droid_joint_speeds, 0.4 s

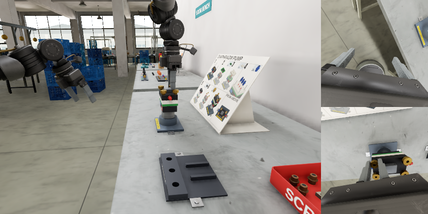R joints 90 -3 -139 50 -48 29 -162, 646 -121 154, 0 0 -100, -68 -73 0, 21. L joints -6 2 -16 121 0 -90 16, 427 157 111, 40 -11 -91, -3 -99 11, 110. Torso joints 912. Base. Camera -7 -512 298, 79 54 -29, 56 -83 -2

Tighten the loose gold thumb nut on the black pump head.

[-0.14, 0.04, 0.42, -0.22, -0.42, -0.21, 1.23, 1.00, 0.00, 0.00, 0.00, 0.00, 0.00, 0.00, 0.00, 0.00, 0.000, 0.000, 0.000, 0.000]
